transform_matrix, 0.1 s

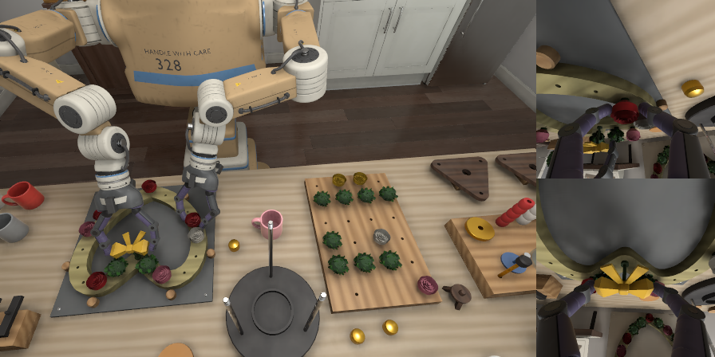R 571 -134 81, 56 1 -83, -2 100 0, 78, tips 0 -50 146, 0 45 146. L 495 -8 49, 48 -28 -83, 49 87 0, 37, tips 0 27 145, 0 -27 146. Base. Camera 855 154 655, -62 5 -79, 9 100 -1
right matrix: -0.830 -0.022 0.558 0.571 -0.020 1.000 0.010 -0.134 -0.558 -0.003 -0.830 0.081; gripper: 0.078; thumb: 0.000 -0.050 0.146; index: 0.000 0.045 0.146
left matrix: -0.724 0.491 0.485 0.495 0.406 0.871 -0.276 -0.008 -0.558 -0.003 -0.830 0.049; gripper: 0.037; thumb: 0.000 0.027 0.145; index: 0.000 -0.027 0.146
base: 0.000 0.000 0.000

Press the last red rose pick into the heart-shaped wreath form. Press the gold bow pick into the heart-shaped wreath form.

right matrix: -0.823 -0.131 0.553 0.568 -0.108 0.991 0.073 -0.131 -0.558 0.000 -0.830 0.100; gripper: 0.089; thumb: 0.000 -0.053 0.146; index: 0.000 0.051 0.146
left matrix: -0.722 0.494 0.485 0.495 0.409 0.869 -0.278 -0.007 -0.559 -0.002 -0.829 0.078; gripper: 0.047; thumb: 0.000 0.031 0.145; index: 0.000 -0.032 0.147
